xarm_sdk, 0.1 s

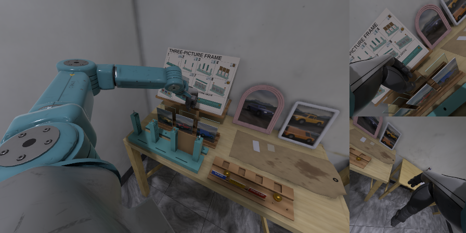R 395 -334 283, 0 0 -100, 100 0 0, 96, tips 15 -12 123, 21 106 124, 4 106 125. L 531 445 207, 9 1 -100, -96 -28 -9, 13, tips 15 -33 124, 21 -61 125, 4 -60 125. Base. Head 51 39. Camera 119 66 605, 49 60 -63, 77 -64 0
right.set_servo_cartesian([395.4, -334.0, 282.9, 180.0, 0.0, 90.0])
right.set_gripper_position(850)
right.move_thumb(15.1, -12.0, 123.1)
right.move_index(21.2, 105.6, 124.2)
right.move_middle(4.1, 106.3, 125.3)
left.set_servo_cartesian([531.2, 445.0, 207.3, -175.0, -0.8, -74.0])
left.set_gripper_position(112)
left.move_thumb(15.1, -32.9, 124.5)
left.move_index(21.0, -60.7, 125.5)
left.move_middle(3.8, -60.3, 125.3)
base.move(0.0, 0.0, 0.0)
head.move(50.6, 39.4)

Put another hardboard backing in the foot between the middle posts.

right.set_servo_cartesian([395.5, -333.8, 282.8, 180.0, 0.0, 90.0])
right.move_thumb(15.0, -12.0, 123.1)
right.move_middle(4.0, 106.3, 125.3)
left.set_servo_cartesian([577.2, 483.9, 196.1, -174.1, -0.2, -71.7])
left.move_thumb(15.0, -33.1, 124.5)
left.move_index(21.0, -61.0, 125.5)
left.move_middle(3.8, -60.4, 125.3)
base.move(-0.1, 0.0, 0.0)
